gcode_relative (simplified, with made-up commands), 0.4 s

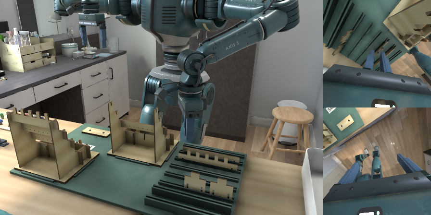R 298 -198 312, 1 0 -100, 0 -100 0, 110. L 437 360 122, 0 0 -100, -72 -70 0, 17. Base. Camera 1035 727 487, -73 -57 -38, -61 79 -1

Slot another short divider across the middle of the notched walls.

T2 G91 G1 X49.5 Y43.9 Z-3.6 A-0.1 B-0.2 C-16.1 S17.2
